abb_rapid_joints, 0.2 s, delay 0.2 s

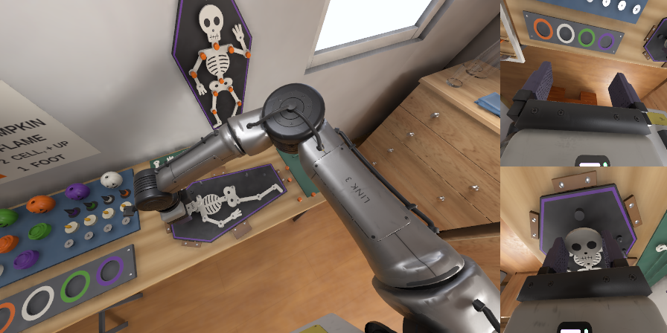R joints 99 -6 -111 91 99 -68 -4, 420 137 66, 0 0 -100, 99 14 0, 56. L joints 135 86 -106 112 105 -115 35, 356 488 320, 0 0 -100, 9 -100 0, 94. Torso joints 233. Camera 222 -21 585, 46 -16 -87, -32 -95 0
T_ROB_R: MoveAbsJ [98.9,-5.8,-111.5,91.0,99.1,-68.0,-4.5], vmax, fine, tool0;
T_ROB_R: g_MoveTo 56.2;
T_ROB_L: MoveAbsJ [135.2,85.5,-106.3,112.2,104.9,-115.0,34.8], vmax, fine, tool0;
T_ROB_L: g_MoveTo 94.0;
Set_torso [233.4];

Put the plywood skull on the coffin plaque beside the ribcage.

T_ROB_R: MoveAbsJ [97.5,-8.4,-111.5,88.3,98.9,-68.0,-2.0], vmax, fine, tool0;
T_ROB_R: g_MoveTo 46.2;
T_ROB_L: MoveAbsJ [135.2,85.5,-106.3,112.3,104.9,-114.9,34.8], vmax, fine, tool0;
